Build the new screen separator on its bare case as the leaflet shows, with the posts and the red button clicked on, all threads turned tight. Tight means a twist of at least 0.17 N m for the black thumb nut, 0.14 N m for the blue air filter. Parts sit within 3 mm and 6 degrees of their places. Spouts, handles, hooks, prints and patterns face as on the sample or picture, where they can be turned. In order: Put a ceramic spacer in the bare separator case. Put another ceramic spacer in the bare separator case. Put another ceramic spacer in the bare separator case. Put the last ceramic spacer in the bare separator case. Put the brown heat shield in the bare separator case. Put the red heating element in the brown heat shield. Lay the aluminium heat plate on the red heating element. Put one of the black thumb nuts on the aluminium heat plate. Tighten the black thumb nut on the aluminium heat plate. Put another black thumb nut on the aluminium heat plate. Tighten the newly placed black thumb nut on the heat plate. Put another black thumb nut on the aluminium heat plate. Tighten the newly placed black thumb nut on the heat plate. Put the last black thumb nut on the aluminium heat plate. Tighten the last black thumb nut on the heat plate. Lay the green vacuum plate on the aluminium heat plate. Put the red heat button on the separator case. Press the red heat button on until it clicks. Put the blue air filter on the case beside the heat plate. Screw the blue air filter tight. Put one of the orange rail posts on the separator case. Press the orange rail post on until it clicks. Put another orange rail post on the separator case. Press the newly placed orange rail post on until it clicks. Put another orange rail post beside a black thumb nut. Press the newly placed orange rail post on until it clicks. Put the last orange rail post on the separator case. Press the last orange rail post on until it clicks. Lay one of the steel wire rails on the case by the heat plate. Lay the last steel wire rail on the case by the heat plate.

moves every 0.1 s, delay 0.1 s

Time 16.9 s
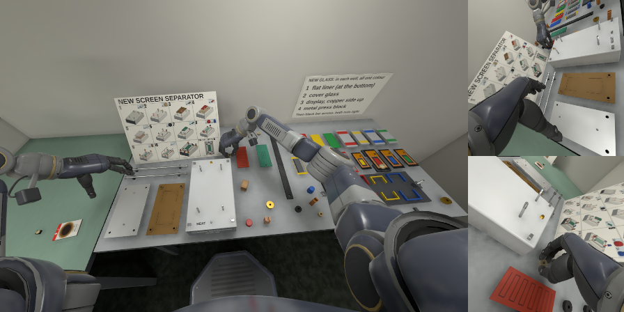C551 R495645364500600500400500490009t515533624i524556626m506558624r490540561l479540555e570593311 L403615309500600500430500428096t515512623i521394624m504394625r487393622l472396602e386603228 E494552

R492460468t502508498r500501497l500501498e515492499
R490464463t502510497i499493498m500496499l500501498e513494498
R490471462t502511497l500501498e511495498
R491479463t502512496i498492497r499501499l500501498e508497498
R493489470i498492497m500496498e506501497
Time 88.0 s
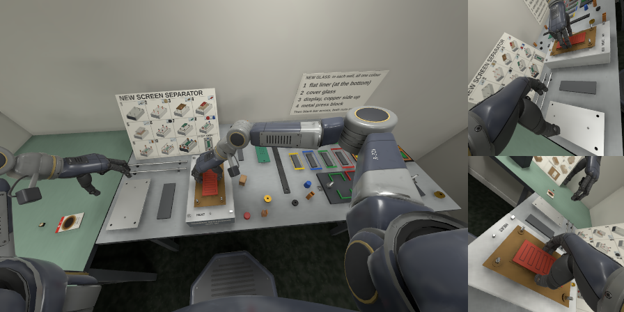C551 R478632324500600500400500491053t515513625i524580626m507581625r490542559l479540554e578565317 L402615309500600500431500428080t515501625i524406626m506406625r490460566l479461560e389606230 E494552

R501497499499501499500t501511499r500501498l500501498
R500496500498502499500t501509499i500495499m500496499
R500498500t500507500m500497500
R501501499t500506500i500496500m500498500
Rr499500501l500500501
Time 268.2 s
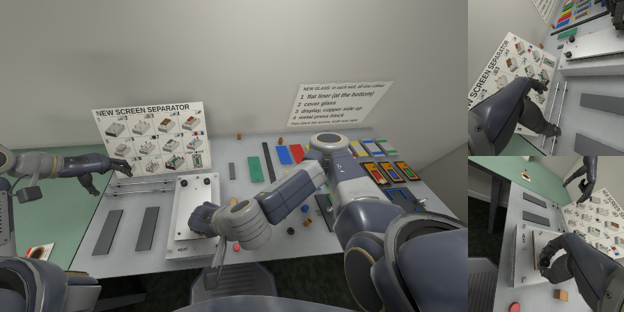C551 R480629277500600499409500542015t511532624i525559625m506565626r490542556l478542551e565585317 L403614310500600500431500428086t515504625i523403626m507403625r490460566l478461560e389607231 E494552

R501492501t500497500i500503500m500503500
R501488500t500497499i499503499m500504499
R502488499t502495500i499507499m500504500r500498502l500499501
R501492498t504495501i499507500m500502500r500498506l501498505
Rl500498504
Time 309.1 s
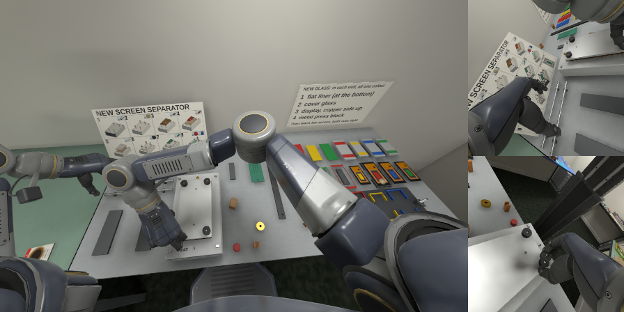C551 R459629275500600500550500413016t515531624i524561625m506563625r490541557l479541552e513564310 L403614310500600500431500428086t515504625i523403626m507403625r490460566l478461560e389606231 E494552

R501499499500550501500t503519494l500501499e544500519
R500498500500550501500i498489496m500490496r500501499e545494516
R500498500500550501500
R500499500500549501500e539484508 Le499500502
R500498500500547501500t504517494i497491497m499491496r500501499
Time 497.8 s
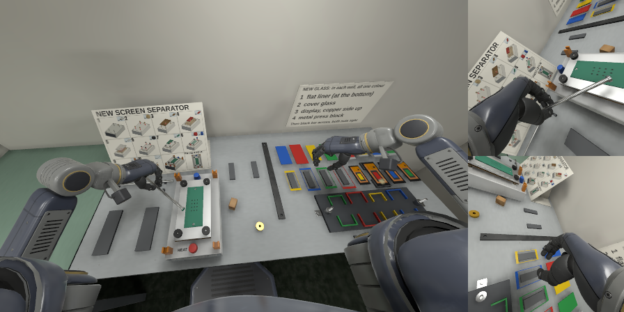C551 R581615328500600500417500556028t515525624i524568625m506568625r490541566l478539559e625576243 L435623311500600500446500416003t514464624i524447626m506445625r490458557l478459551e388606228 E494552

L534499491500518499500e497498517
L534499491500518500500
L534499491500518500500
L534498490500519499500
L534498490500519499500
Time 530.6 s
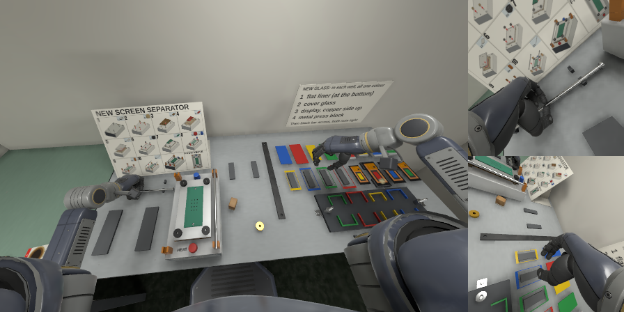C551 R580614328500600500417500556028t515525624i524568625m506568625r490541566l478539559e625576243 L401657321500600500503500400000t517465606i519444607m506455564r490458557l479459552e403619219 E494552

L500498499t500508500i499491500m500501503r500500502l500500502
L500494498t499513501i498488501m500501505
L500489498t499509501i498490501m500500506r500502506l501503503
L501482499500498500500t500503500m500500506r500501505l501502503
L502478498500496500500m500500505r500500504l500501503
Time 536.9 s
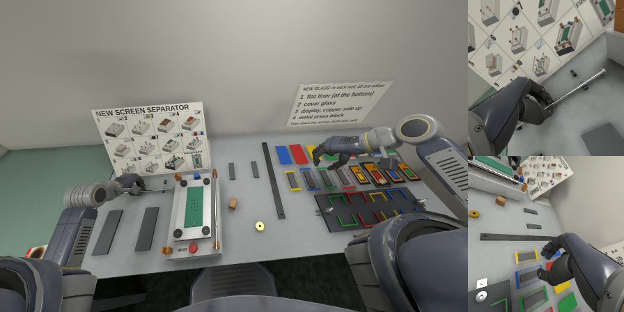C551 R581615328500600500417500556028t515525624i524568625m506568625r490541566l478539559e626576243 L402654321500600500509500400002t515462624i524445625m506445625r490460562l479461556e403619219 E494552

Lr500500497l500500498
hold
L500498499r500499497l500499498
L500496499
L500494499
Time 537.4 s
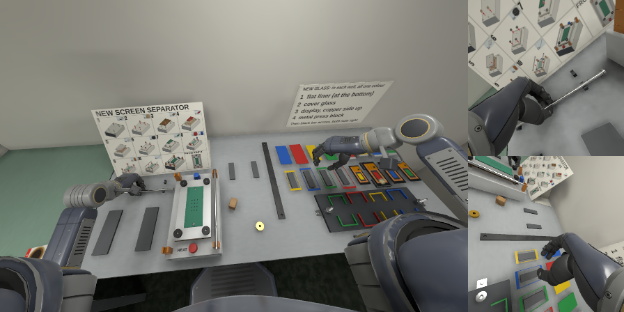C551 R581615328500600500417500556028t515525624i524568625m506568625r490541566l478539559e626576243 L402653321500600500509500400002t515462624i524445626m506445625r491459558l479460553e403619219 E494552

L500492499t502486495r499499498l500499499
L500490499
L499489499
L500489499
L500490499
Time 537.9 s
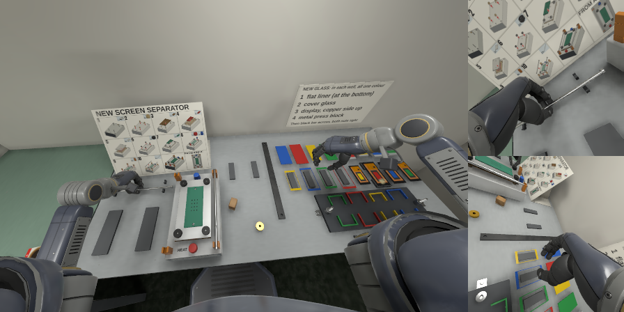C551 R581615328500600500417500556028t515525624i524568625m506568625r490541566l478539559e626576243 L402649321500600500509500400002t515462624i524445626m506445625r490458556l478459552e402618220 E494552

L500493499
hold
hold
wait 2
L500496499
L501491499500502500500
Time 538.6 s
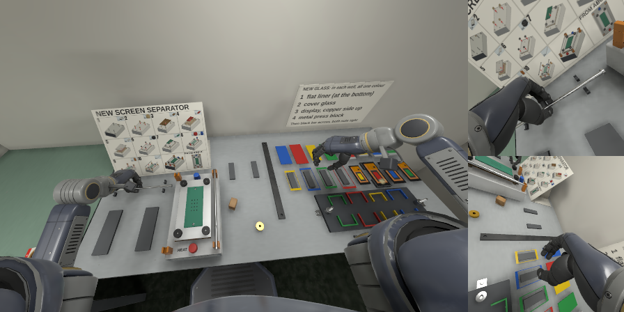C551 R581615328500600500417500556028t515525624i524568625m506568625r490541566l478539559e626576243 L402647321500600500509500400002t515462624i524445626m506445625r490458556l478459552e401617220 E494552

L504484497501505500500
L508478495501508499500
L512475492500511500500
L516475491500515500500
L518480490500517500500e487486499
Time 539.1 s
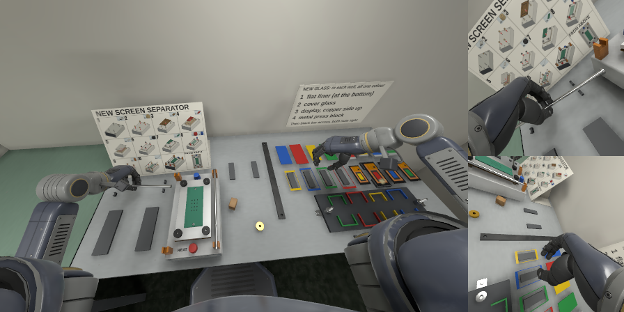C551 R581615328500600500417500556028t515525624i524568625m506568625r490541566l478539559e626576243 L407636318500600500495500400002t515462624i524445626m506445625r490458556l478459552e397614220 E494552

L518485489500518500500i498508497r500499499l500499499
L518489489500518500500
L518490489500518499500
L518490489500518499500
L518490490500517500500
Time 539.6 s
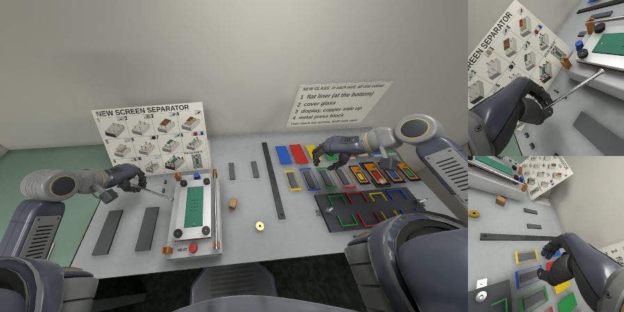C551 R581615328500600500417500556028t515525624i524568625m506568625r490541566l478539559e626576243 L417629313500600500461500408002t515462624i523445626m506445625r490457555l478458551e392608220 E494552

L518491490500517500500
L519492489500518500500
L519493489500519500500
L519494489500519500500
L519495489499518500500e492493509
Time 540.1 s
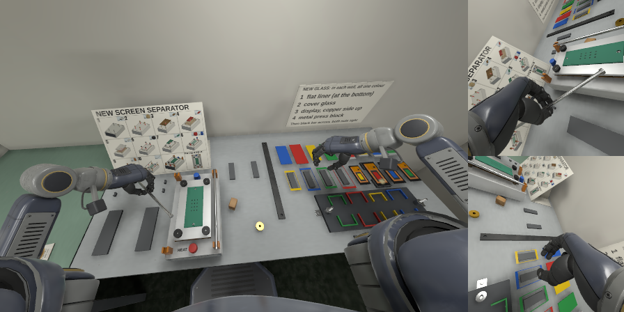C551 R581615328500600500417500556028t515525624i524568625m506568625r490541566l478539559e626576243 L426625308500600501435500424002t515462624i523445626m506445625r490457555l478458551e389605222 E494552

L518496489500517500500e493493509
L518497489500518500500
L518497489500518499500
L518497490500517499500
L518497490500517500500t501487496m500506498
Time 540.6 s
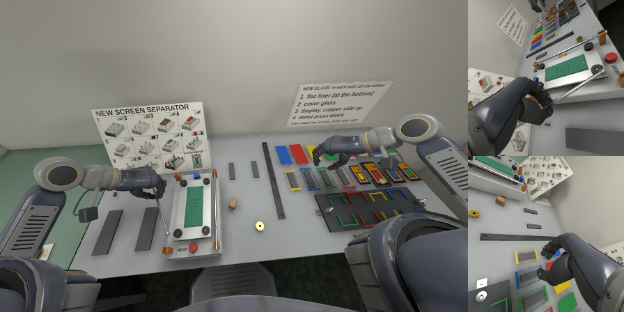C551 R581614328500600500417500556028t515525624i524568625m506568625r490541566l478539559e626576243 L437623302500600501412500453002t515462624i523445626m506445625r490457555l478458551e386603227 E494552

L518498489500518500500
L518498489500518500500
L517500490500516500500
L515502491500514500500e498496513
L511504493500510500500
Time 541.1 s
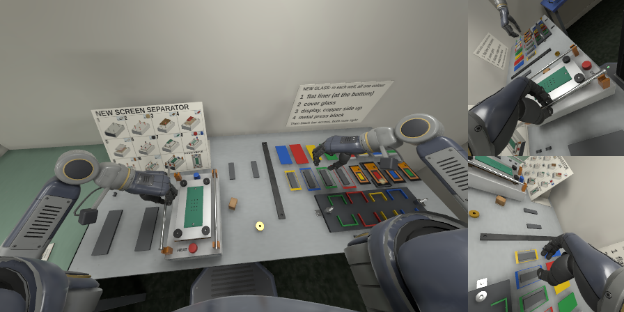C551 R581614328500600500417500556028t515525624i524568625m506568625r490541566l478539559e626576243 L447623297500600501401500484002t515463624i523446625m506445626r490457555l478458551e385602235 E494552

L507506495500507500500
L503505497
L500504498
hold
hold
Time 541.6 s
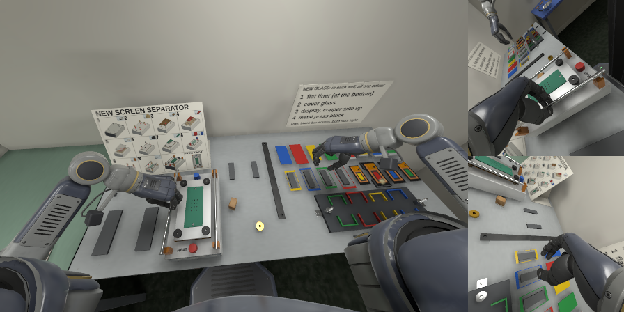C551 R581615328500600500417500556028t515525624i524568625m506568625r490541566l478539559e625576243 L450626295500600501400500493002t515463624i523446625m506445626r490457555l478458551e385602237 E494552

L500499500500500500500
hold
hold
L499500499501499500500
L498500499502498500500
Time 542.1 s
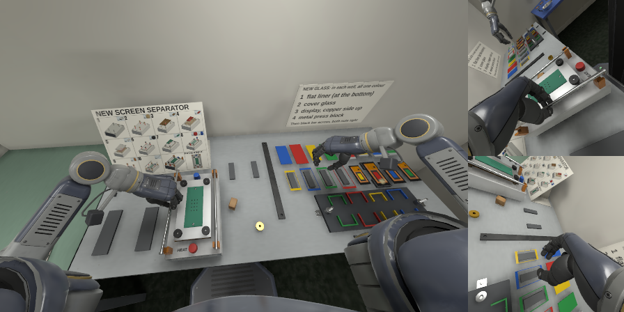C551 R581615328500600500417500556028t515525624i524568625m506568625r490541566l478539559e625576243 L450626296500600501400500493002t515463624i523446625m506445626r490457555l478458551e385602237 E494552

L499500499501498499500
L500500499
L500500499500499500500
hold
hold
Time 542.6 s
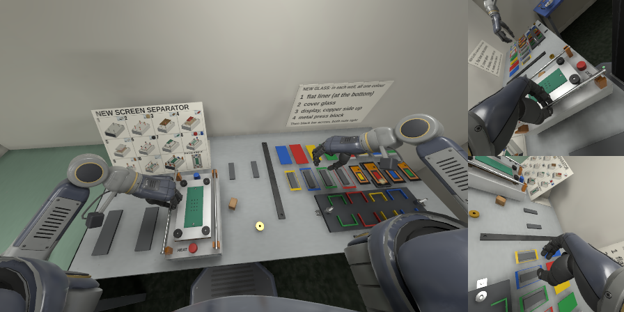C551 R581615328500600500417500556028t515525624i524568625m506568625r490541566l478539559e626576243 L449626296500600502401500490002t515463624i523446625m506445626r490457555l478458551e385603235 E494552

L499501498501500494500
L498502498502500489500
L497503499502500487500
L497504499502500488500
L498505499501500493500
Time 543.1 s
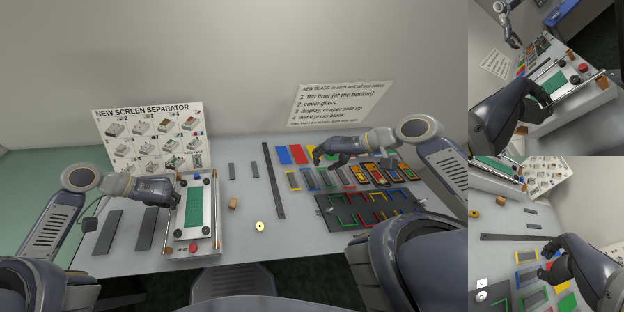C551 R581614328500600500417500556028t515525624i524568625m506568625r490541566l478539559e626576243 L449627296516599504402516490002t515463624i523446625m506445626r490457555l478458551e389608229 E494552

L500506499
L501507499
L500506499
L499503499
hold
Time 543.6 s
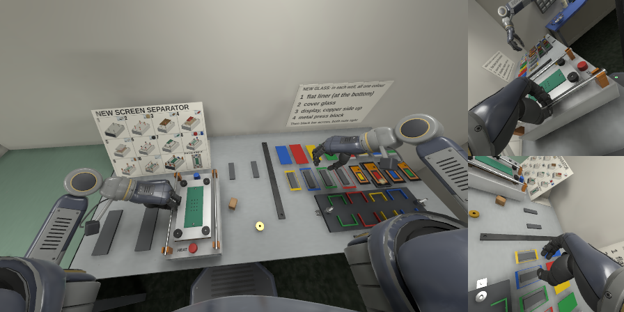C551 R581615328500600500417500556028t515525624i524568625m506568625r490541566l478539559e625576243 L449631296519598505403520490001t515462624i523446625m506445626r490457555l478458551e393611225 E494552

Li499507497m500505497
Lt501490496i499505498m500504498
hold
L500498499
L500497499500499500500
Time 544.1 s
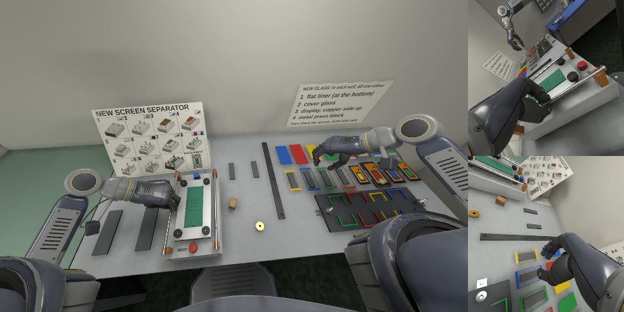C551 R581615328500600500417500556028t515525624i524568625m506568625r490541566l478539559e625576243 L449631296519598505403520490000t516457623i523448625m506450624r490457555l478458551e393611225 E494552

hold
L499501499
L499503499
L500503499
Lt501491497
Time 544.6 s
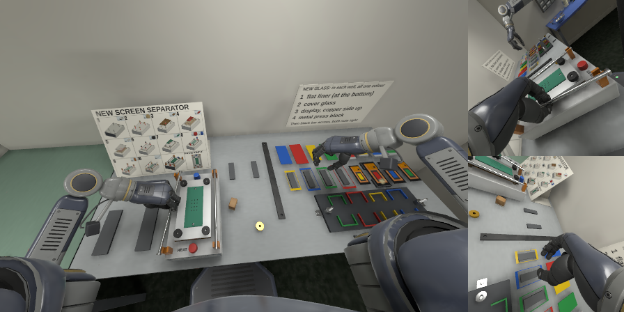C551 R581615328500600500417500556028t515525624i524568625m506568625r490541566l478539559e625576243 L449631296519598505403520489000t515457623i523448625m506449624r490457555l478458551e393611225 E494552

hold
hold
L500498499
L500497499
L500495498
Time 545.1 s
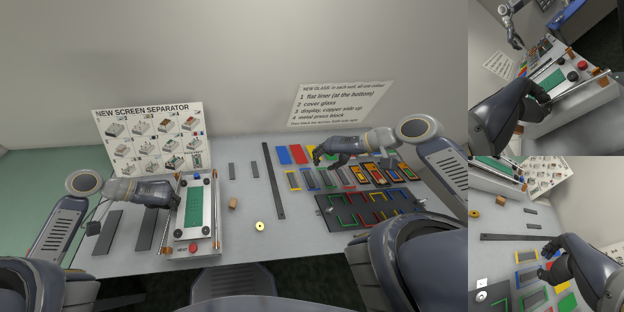C551 R581615328500600500417500556028t515525624i524568625m506568625r490541566l478539559e625576243 L449631296519598505403520489000t515457623i523448625m506449624r490457555l478458551e393612225 E494552

L499494498
L499494499500498500500
L500495499500497499500e498497497
L500496499500496499500
L500497499500496500500
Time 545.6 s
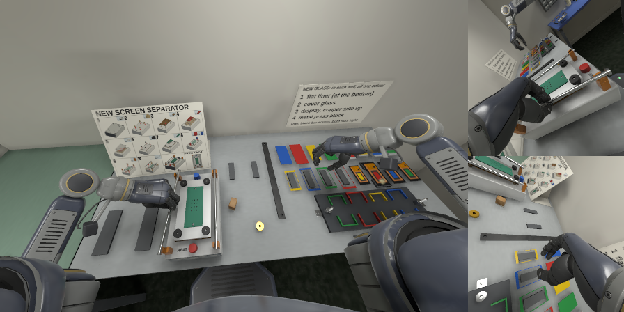C551 R581615328500600500417500556028t515525624i524568625m506568625r490541566l478539559e625576243 L449629295520598505403520486000t515457623i523448625m506449624r490457555l478458551e392611225 E494552

L500499499500496500500
hold
L500499499501499500500
L500499499501499500500
L499500499500499500500
